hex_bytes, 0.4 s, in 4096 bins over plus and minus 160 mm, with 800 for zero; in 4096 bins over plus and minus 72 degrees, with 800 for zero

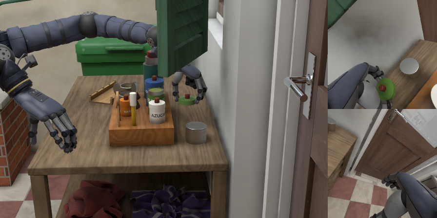R -268 441 975, 0 100 0, 96 0 -28, 87, tips 16 -4 125, 21 97 125, 4 98 125, -12 98 121, -28 98 106. L 72 486 1406, 0 100 0, -97 0 24, 50, tips 15 -11 124, 24 -77 125, 6 -76 125, -10 -41 57, -21 -41 52. Base. Camera 1321, -1 35 94, 100 1 0

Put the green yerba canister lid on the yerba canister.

80080080080080080018D800800800800800800800800800800800800800800800898A1E473800800800A208008008008008008008008008008057EA7F67FA7F07F2800800800
